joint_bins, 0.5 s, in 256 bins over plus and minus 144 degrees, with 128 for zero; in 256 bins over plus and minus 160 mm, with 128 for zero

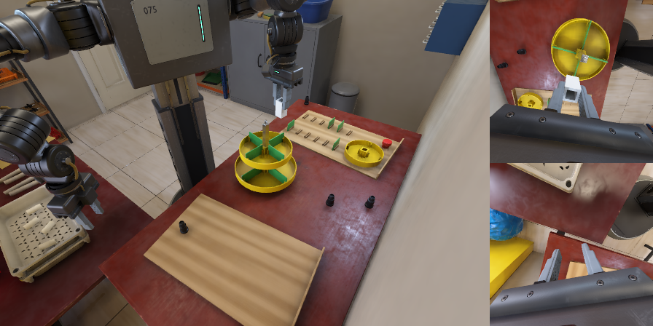R joints 93 63 -118 121 -67 -12 -88, 384 -405 140, 0 0 -100, -81 59 0, 40. L joints 114 31 -112 137 -69 8 114, 387 208 293, 1 0 -100, -98 -18 -1, 26. Torso joints 791. Base. Camera 938 -217 679, -65 34 -68, 50 87 -5

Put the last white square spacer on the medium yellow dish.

128 128 128 128 128 128 128 92 128 121 129 127 130 128 133 0 129 128 128 128
